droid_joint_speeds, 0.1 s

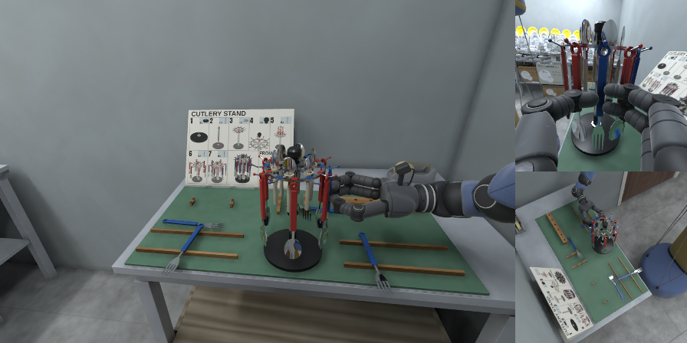R joints 51 67 -103 81 16 73 145, 610 -391 177, 2 100 -3, 100 -2 0, 6, tips 0 -15 158, 15 13 160, -15 13 161. Torso joints 894. Base. Camera 76 -320 504, 88 16 -44, 15 -99 -5

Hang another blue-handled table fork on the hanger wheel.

[0.00, 0.00, 0.00, 0.00, 0.00, 0.00, 0.00, 0.97, 0.000, -0.015, 0.005, 0.000, 0.020, 0.008, 0.000, 0.015, 0.005, 0.000, 0.000, 0.000, 0.00]
